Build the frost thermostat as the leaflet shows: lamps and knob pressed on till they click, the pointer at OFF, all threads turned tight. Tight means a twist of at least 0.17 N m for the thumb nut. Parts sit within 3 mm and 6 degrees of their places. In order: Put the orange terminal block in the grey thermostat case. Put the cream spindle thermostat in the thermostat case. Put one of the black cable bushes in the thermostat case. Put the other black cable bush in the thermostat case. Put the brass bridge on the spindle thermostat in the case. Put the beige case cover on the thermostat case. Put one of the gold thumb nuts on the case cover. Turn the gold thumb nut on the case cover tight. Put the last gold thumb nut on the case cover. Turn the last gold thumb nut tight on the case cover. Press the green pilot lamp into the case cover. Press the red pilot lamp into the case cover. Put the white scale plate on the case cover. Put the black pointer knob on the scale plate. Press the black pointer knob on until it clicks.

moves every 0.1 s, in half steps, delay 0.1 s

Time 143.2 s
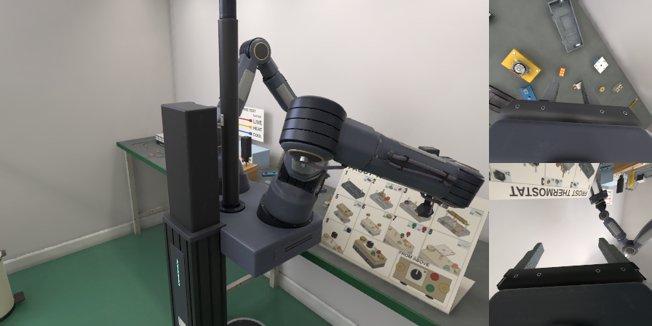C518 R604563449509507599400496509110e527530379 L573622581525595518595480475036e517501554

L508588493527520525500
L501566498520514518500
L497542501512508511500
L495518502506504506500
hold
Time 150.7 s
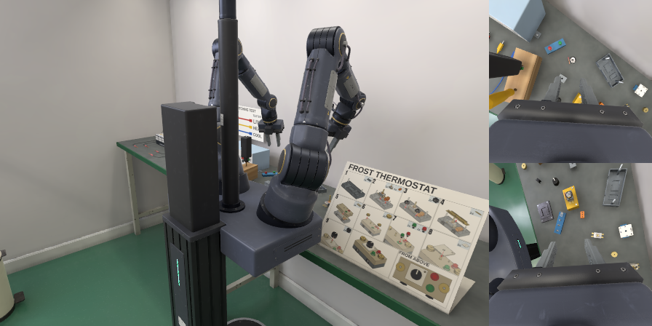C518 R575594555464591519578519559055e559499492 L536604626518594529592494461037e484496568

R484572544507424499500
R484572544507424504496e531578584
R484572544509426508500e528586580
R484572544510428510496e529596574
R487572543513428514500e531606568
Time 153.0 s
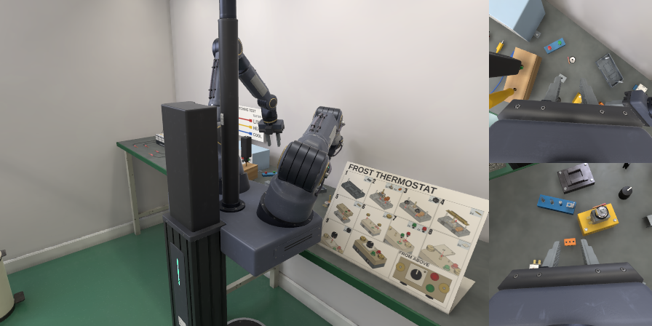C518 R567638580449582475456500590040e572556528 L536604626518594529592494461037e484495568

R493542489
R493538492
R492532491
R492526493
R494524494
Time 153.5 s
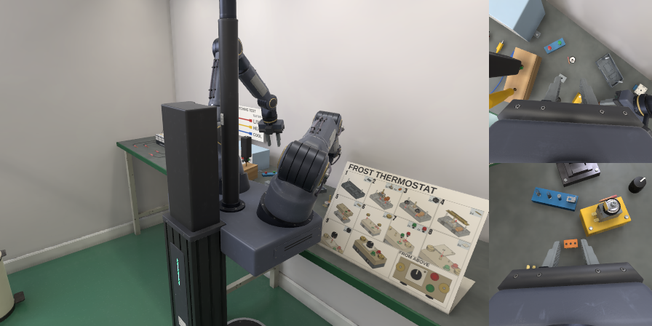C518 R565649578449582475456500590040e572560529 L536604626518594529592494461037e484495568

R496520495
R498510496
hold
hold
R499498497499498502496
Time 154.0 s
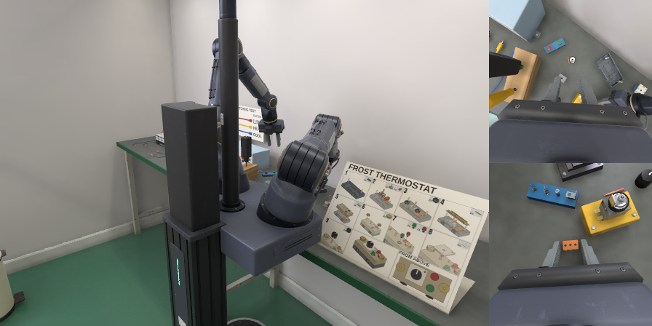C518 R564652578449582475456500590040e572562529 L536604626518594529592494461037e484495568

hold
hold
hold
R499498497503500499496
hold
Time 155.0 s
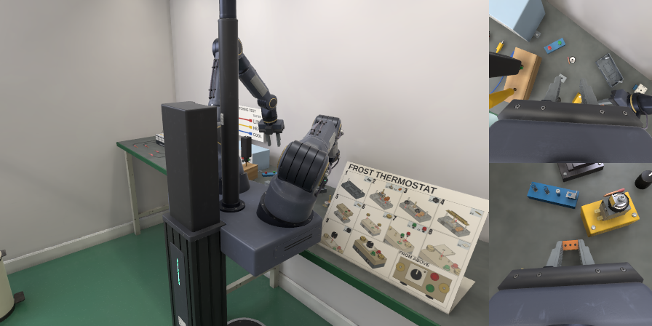C518 R564652578448582475456500590029e572563529 L536604626518594529592494461037e484495568

hold
R499482497
R499460497498502499500
R499436493495506497500
R499424486487512495500
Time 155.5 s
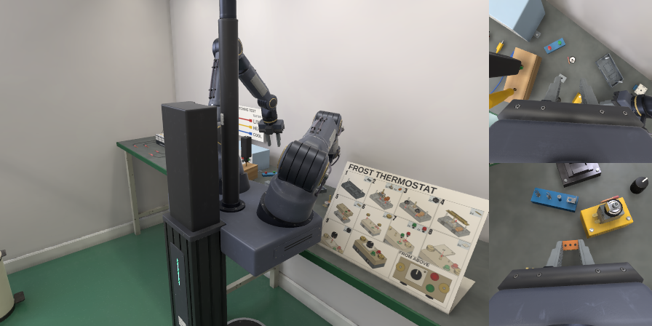C518 R564645577449582474458502591029e572556528 L536604626518594529592494461037e484495568

R497430473473526487500e478444494
R496444459459540479500
R495460451453546473500
R496472450452546471500
R496480450452546471500
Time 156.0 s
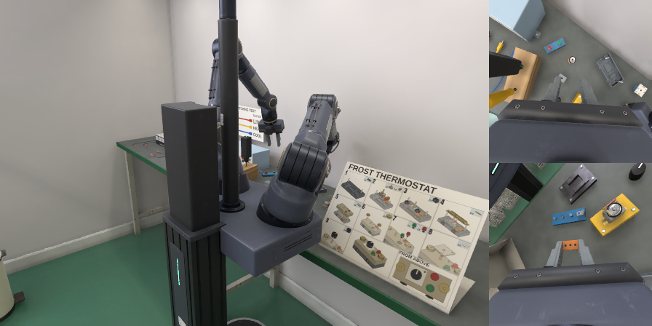C518 R563631567454580462496541591029e565542527 L536604626518594529592494461037e484496568

R497484448454546467500
R497490445455544465500
R495496444456544464500e459490507
R495502444457544462500e457498510
R496506447456544459500
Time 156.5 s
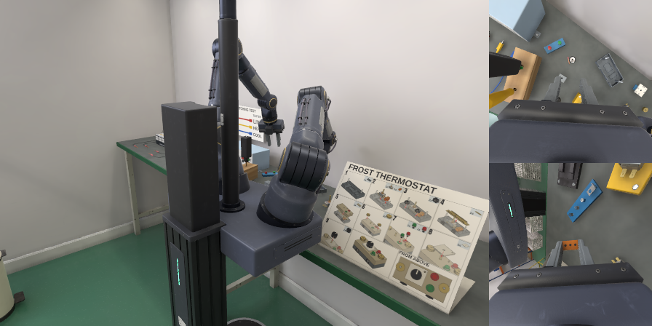C518 R562629553460575447549566557029e555538528 L536604626518594529592494461037e484496568

R496512450457542458500
R496518450458542456500
R496524454459540454500
R499530458460540452500e460540519
R498534467463538452500e461550520
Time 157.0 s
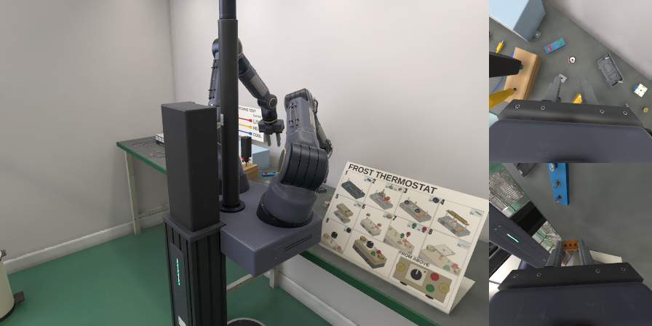C518 R561635540467567433587548505029e545544532 L536604626518594529592494461037e484495568

R499536474464536450500e469558519
R501538482466534451500e477564517
R500536491470530455500e484562512
R499528493478522467500e489550507
R500518496487514479500
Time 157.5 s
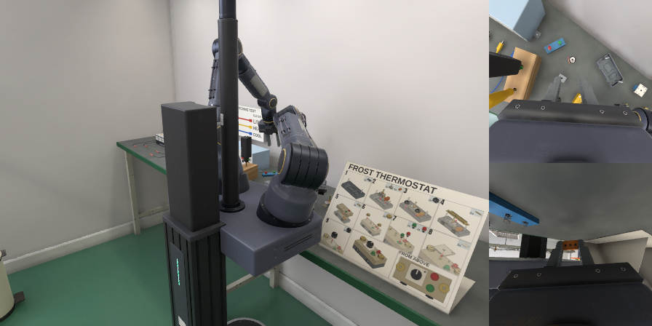C518 R561645537473558423595505470029e539559536 L536604626518594529592494461037e484496568

R499508497494506490500
hold
hold
R501510498
R501522498503500499500
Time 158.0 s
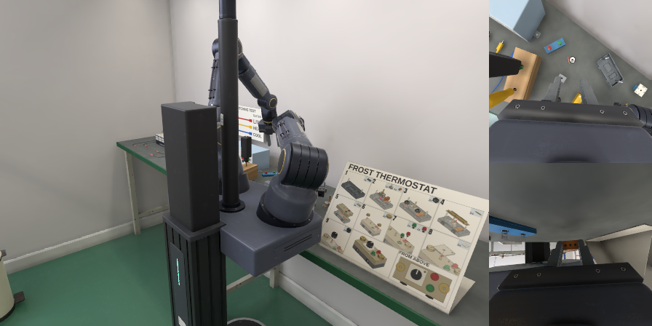C518 R561647537473557422595500468029e539562536 L536604625518594529592494461037e484495568

R501526498
R501524498
R501516498
R499510497
hold
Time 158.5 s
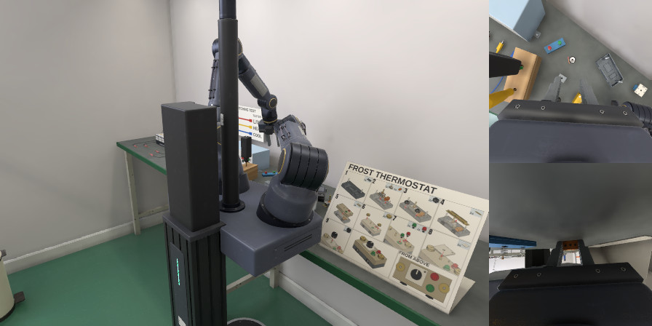C518 R562652537473558423595500467029e540566537 L536604626518594529592494461037e484495568

hold
hold
R499502497502500501511
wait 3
R503502495501498498500
hold
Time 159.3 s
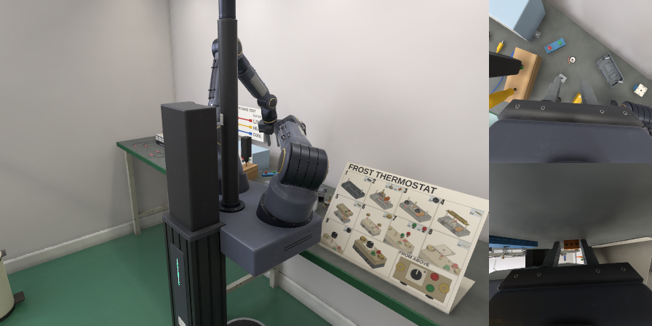C518 R561652537473558423595501467040e540566537 L536604626518594529592494461037e484496568

R502500497
R504490500
R506476506
R503460511
R504452514
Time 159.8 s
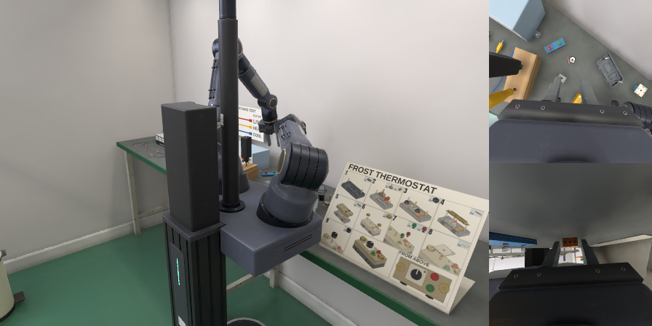C518 R562649538474558423595500468040e540563536 L536604626518594529592494461037e484496568

R506452515e499480497
R507452513e498480496
R504460509
R502472505
R501486503
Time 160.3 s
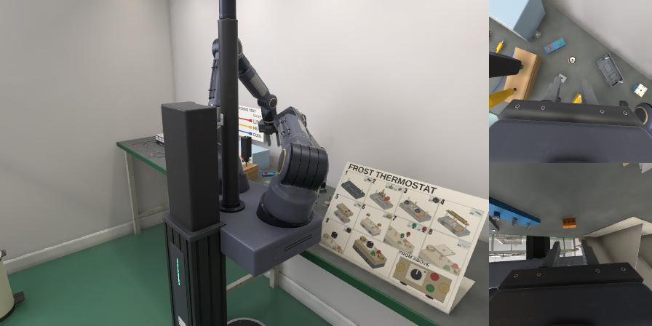C518 R563637542474558423595500468040e540557536 L536604626518594529592494461037e484496568

hold
hold
hold
hold
R498498495507494504500
R496496491514486508500
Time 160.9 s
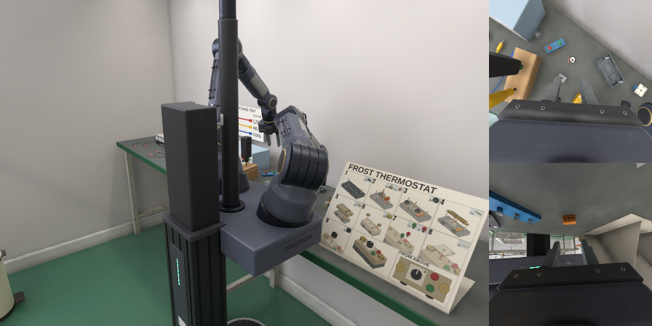C518 R564636542474559423595501469040e540556536 L536604626518594529592494461037e484496568

R496492486524476511500
R495492484533466514497
R495490484537458516500
R495488484535454515500e458428469
R495488484533452512500
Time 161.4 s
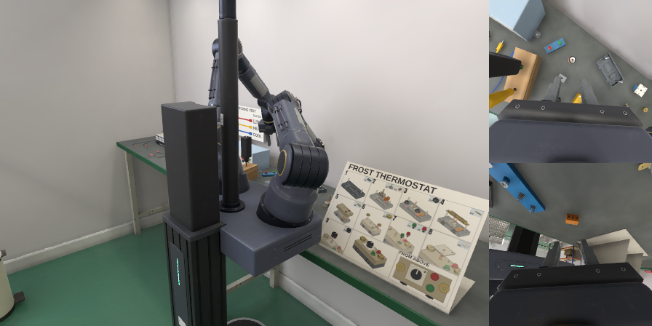C518 R562634539487575436598518500040e530538530 L536604625518594529592494461037e484496568

R495486484531450511500
R495486484530448508500
R495488484527446506500
R496494486524444502500e469448457
R499502493523444499500e470462464
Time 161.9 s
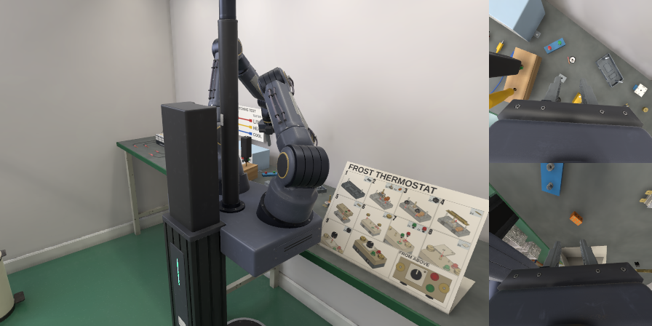C518 R561631535507590457583519552037e522520518 L536604625518594529592494461037e484496568

R503510499520442497500
R503520502517444494500
R504524505514448492500
R504520505512454491500
R503514502508464493500
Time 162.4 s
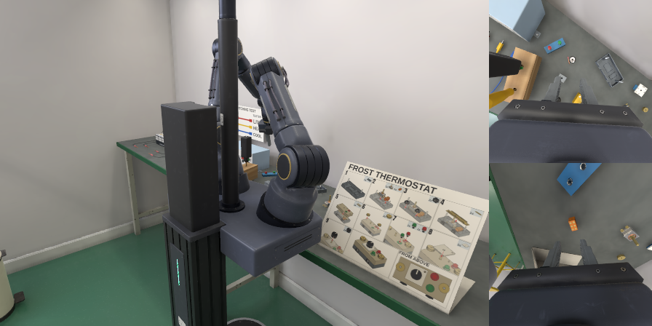C518 R562636536527594482546504589037e516516513 L536604626518594529592494461037e484496568

R503508499505478496500
R500504500502490497500
hold
hold
hold
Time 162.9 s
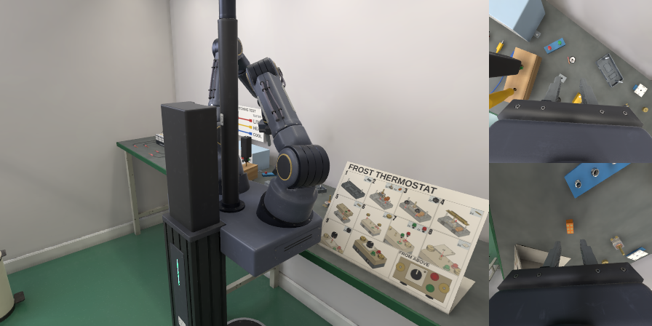C518 R562638536533594489532500595037e514516513 L536604626518594529592494461037e484495568

R501516498
R501534498
R499548497
R499552497502502501500
R501542498e498536524
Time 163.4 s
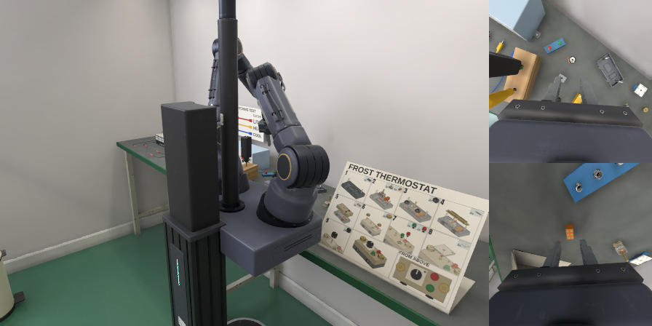C518 R562646536533594488533500594037e515523519 L536604626518594529592494461037e484495568

R501528498e496526516
R499512497e501510507
hold
R499500497
R499500497500500500495
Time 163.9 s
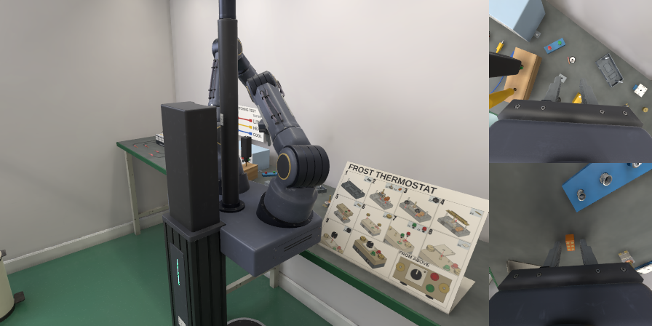C518 R562652536532594489533500594037e515527521 L536604625518594529592494461037e484496568

hold
R501498498
hold
R501498498500500500495
hold
R499498497500500500495
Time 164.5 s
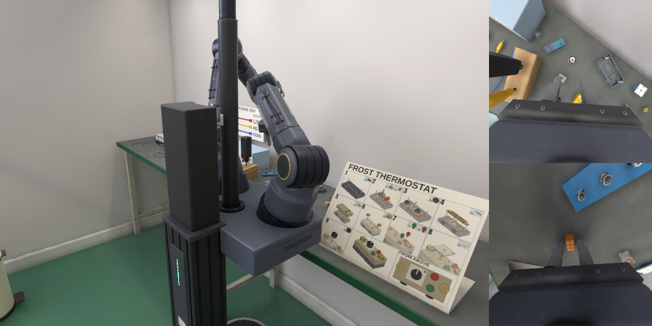C518 R562652536532594489533500594027e515527521 L536604626518594529592494461037e484496568

hold
R499500497500500500495
hold
R499500497500500500495
hold
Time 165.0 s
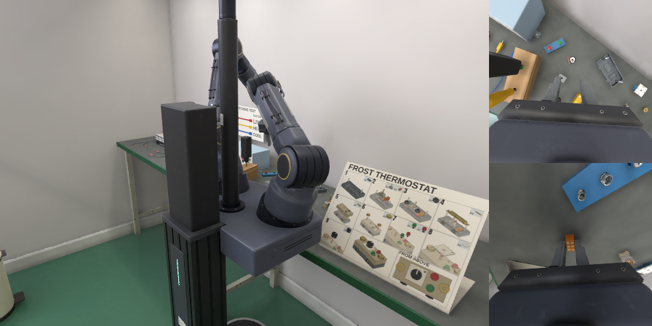C518 R562652536532594488533500594015e515527521 L536604626518594529592494461037e484496568

R499498497501500498495
hold
R501498498500500500495
R501500498
hold
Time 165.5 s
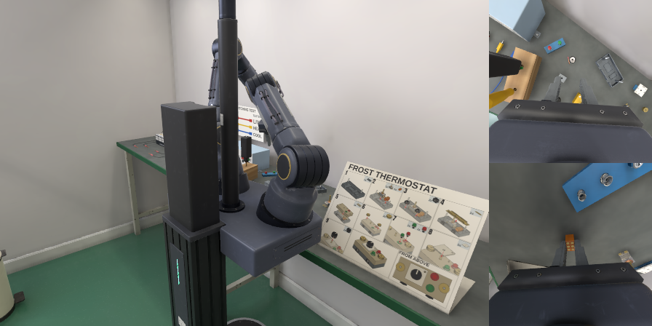C518 R562652536533594488533500594015e515527521 L536604626518594529592494461037e484496568

hold
hold
R499482497
R500462500
R501440503
R504428509500496500500
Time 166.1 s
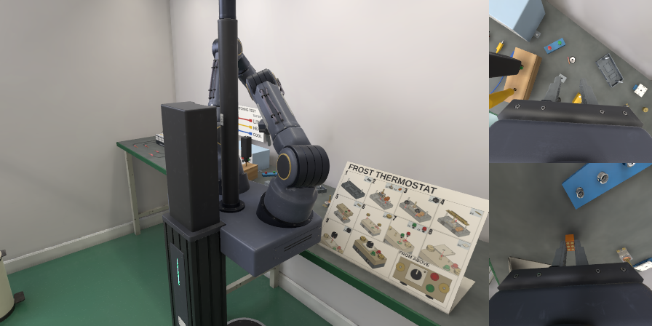C518 R562646537532594489533500594015e515521517 L536604626518594529592494461037e484496568

R513436537500488500500
R524450567500482500500
R532466582500480500500e526502510
R534474590500476500500e530512519
R534482595501474498500e535520527
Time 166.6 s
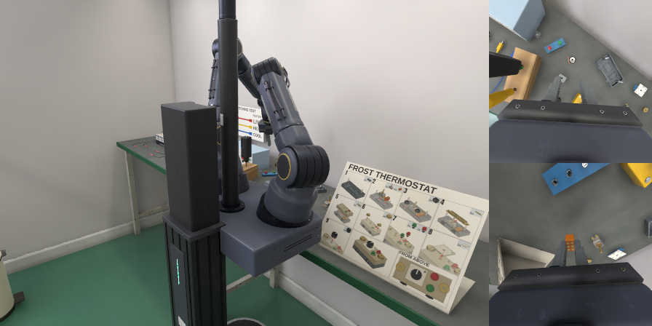C518 R568632552533594493519500598015e521517515 L536604626518594529592494461037e484496568

R532488594503476499500e538526531
R533494597502476501500
R532498594500476500500
R534498595503476499500
R532496594503474499500
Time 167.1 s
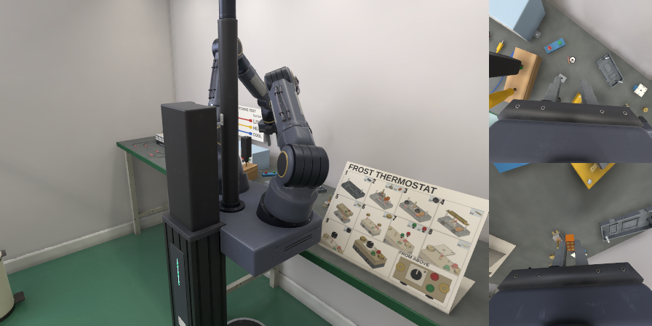C518 R577630579534594500496501600015e533527524 L536604626518594529592494461037e484495568

R534492595502474501500
R531494591502476501500e545562530
R527506582501480498500
R521520565501484498500
R514528540502488501500
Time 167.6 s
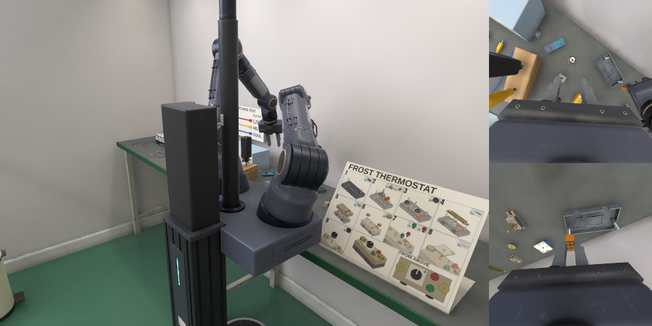C518 R586631604534594508475501597015e545544532 L536604626518594529592494461037e484496568

R506528515
R499516502
hold
hold
hold
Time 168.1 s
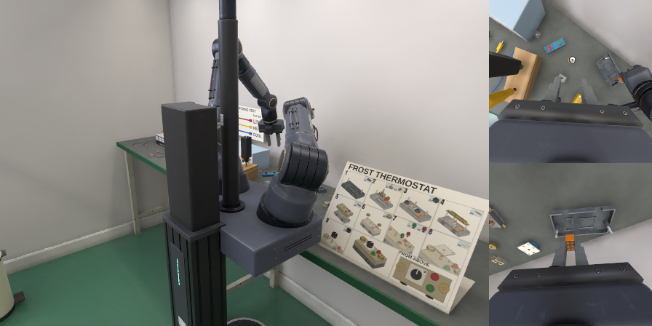C518 R587636608533594509471500596015e546549533 L536604625518594529592494461037e484496568

R502516497
R503536495501500498500
R503548495
R503548495
R502542497
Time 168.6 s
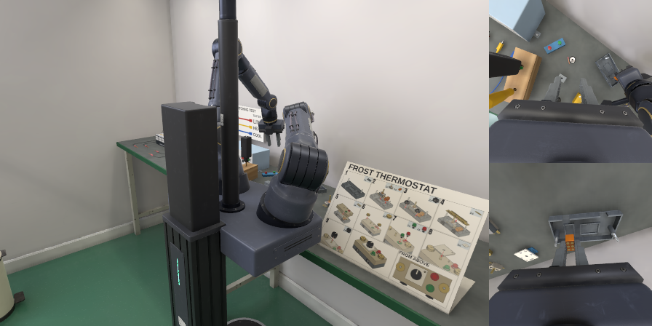C518 R588645607533594510471500596015e547555535 L536604626518594529592494461037e484496568

R499530497
R499520497
R499512497
hold
hold
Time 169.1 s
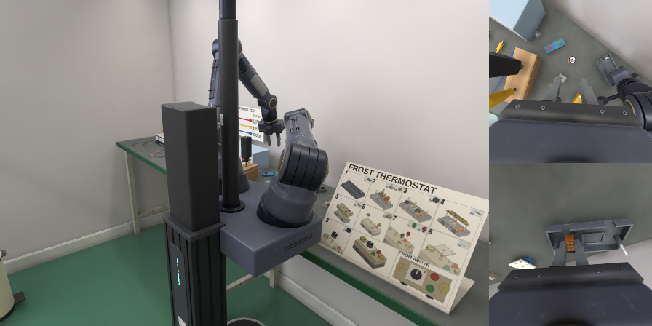C518 R588651607533594510471500596015e548559535 L536604625518594529592494461037e484496568

R499500497500500500510
R499500497500500500506
hold
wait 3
R499494497 L499498493498500499503
R499480497 L498504478494496499500
